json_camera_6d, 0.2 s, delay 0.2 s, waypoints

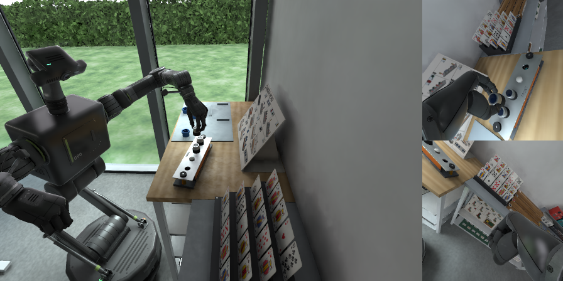R -387 222 567, 2 83 55, 100 -2 -1, 0, tips 21 44 80, 17 48 125, 6 43 74, -10 40 66, -22 39 59. L -67 -57 985, 2 83 56, -66 -40 63, 24, tips 15 -26 124, 24 -64 125, 6 -66 125, -10 -43 56, -22 -42 51. Base. Camera 654, -3 -83 -55
{"right": {"position": [-0.387, 0.222, 0.567], "rotation": [0.002, -0.553, 0.833, 1.000, -0.018, -0.014], "gripper": 0.000, "thumb": [0.021, 0.044, 0.080], "index": [0.017, 0.048, 0.125], "middle": [0.006, 0.043, 0.074], "ring": [-0.010, 0.040, 0.066], "little": [-0.022, 0.039, 0.059]}, "left": {"position": [-0.067, -0.057, 0.985], "rotation": [-0.747, 0.382, -0.544, -0.664, -0.403, 0.629], "gripper": 0.024, "thumb": [0.015, -0.026, 0.124], "index": [0.024, -0.064, 0.125], "middle": [0.006, -0.066, 0.125], "ring": [-0.010, -0.043, 0.056], "little": [-0.022, -0.042, 0.051]}, "base": [0.000, 0.000, 0.000]}

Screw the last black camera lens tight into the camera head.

{"right": {"position": [-0.387, 0.222, 0.567], "rotation": [0.002, -0.554, 0.833, 1.000, -0.019, -0.015], "gripper": 0.000, "thumb": [0.022, 0.045, 0.081], "index": [0.017, 0.048, 0.125], "middle": [0.006, 0.043, 0.075], "ring": [-0.010, 0.040, 0.066], "little": [-0.022, 0.039, 0.059]}, "left": {"position": [-0.079, -0.026, 0.943], "rotation": [-0.619, 0.446, -0.646, -0.785, -0.332, 0.523], "gripper": 0.010, "thumb": [0.017, -0.048, 0.117], "index": [0.022, -0.054, 0.122], "middle": [0.006, -0.056, 0.121], "ring": [-0.010, -0.042, 0.056], "little": [-0.022, -0.042, 0.051]}, "base": [0.000, 0.000, 0.000]}
